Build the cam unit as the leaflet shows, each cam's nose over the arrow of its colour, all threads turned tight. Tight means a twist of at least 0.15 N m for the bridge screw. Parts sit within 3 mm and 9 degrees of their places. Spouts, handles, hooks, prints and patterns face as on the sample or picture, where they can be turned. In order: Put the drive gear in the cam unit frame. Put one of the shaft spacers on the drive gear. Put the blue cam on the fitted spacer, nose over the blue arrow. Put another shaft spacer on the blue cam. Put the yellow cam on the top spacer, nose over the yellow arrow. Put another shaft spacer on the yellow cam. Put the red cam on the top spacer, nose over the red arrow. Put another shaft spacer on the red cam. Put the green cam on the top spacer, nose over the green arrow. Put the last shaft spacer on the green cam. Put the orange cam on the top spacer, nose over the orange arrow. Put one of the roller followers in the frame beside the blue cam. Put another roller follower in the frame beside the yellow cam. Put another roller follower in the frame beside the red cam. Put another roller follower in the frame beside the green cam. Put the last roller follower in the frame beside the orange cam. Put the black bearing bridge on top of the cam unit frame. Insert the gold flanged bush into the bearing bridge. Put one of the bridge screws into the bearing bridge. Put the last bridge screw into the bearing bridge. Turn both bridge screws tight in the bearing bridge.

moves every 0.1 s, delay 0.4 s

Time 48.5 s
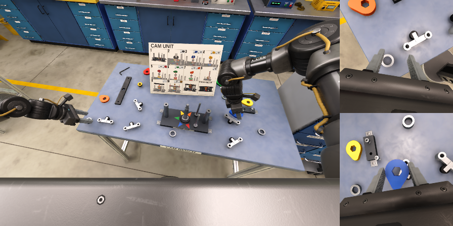C557 R595653342550586492485500401055e594550324 L389659338539586534565500424056e347567263 E500557

R496487501500494500500 L496497501500492500500
R488477502500488500500 L492496501500487500500
R479470501500484500500 L488497500500484500500
R469469499500481500500e484472502 L488499499500485500500
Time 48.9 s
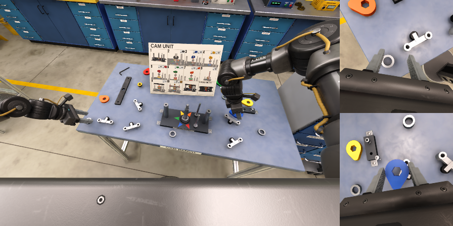C557 R595653342550586493485500401055e594550324 L388659338539586534565500424056e347567263 E500557

R463472499500480500500e472467503 L491501499500489500500
R460477500500479499500e467469503 L496501501501494500500
R458479501500479500500e467476502
R458483500499480500500
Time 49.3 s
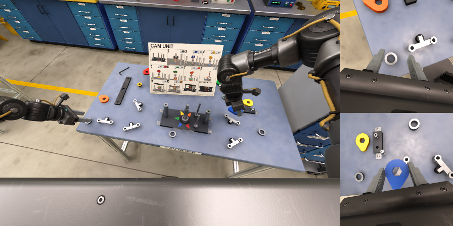C557 R589644342550587502503500400055e593543323 L384657338532586540578500437056e346566259 E500557

R457484499500480500500
R456486498500479500500e464482499
R455486499500479500500e460477496
R454487499500480500500e462481495
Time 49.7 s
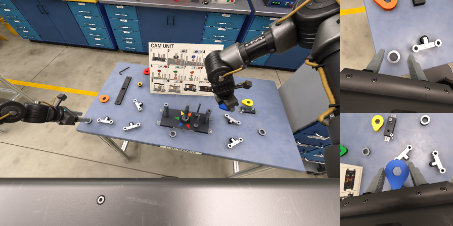C557 R573634342548586517533500405055e581531324 L383658338529586543583500444056e346566258 E500557

R453489499500480500500e467488495
R454491499500479500500e471492495
R454493499500479501500e473494495
R454495498500480501500e473496495
